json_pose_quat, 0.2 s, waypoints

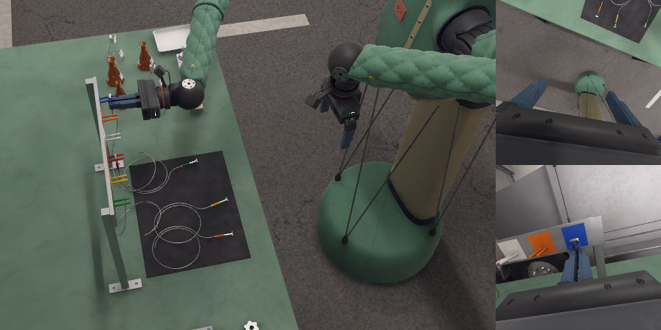R 1022 -30 324, 99 -11 4, -11 -99 0, 4. L 548 335 462, 0 0 -100, 0 -100 0, 110. Camera 1118 1197 1631, -23 -56 -80, -94 34 3
{"right": {"position": [1.022, -0.030, 0.324], "rotation": [0.040, 0.691, -0.039, 0.720], "gripper": 0.004}, "left": {"position": [0.548, 0.335, 0.462], "rotation": [0.001, 1.000, 0.000, -0.001], "gripper": 0.110}}

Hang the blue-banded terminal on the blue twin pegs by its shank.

{"right": {"position": [1.029, -0.030, 0.322], "gripper": 0.000}, "left": {"position": [0.548, 0.336, 0.462]}}
